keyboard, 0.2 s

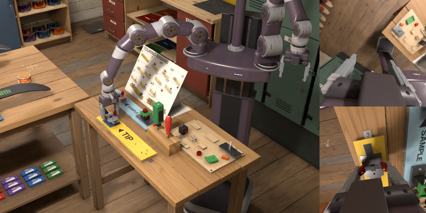R -266 1292 1895, 0 100 0, 81 0 59, 75. L 597 917 1652, 1 100 0, -92 0 39, 94. Base. Camera 1346, 0 55 84, 100 0 0

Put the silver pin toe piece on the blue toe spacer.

R> d2 f3 s3 x10
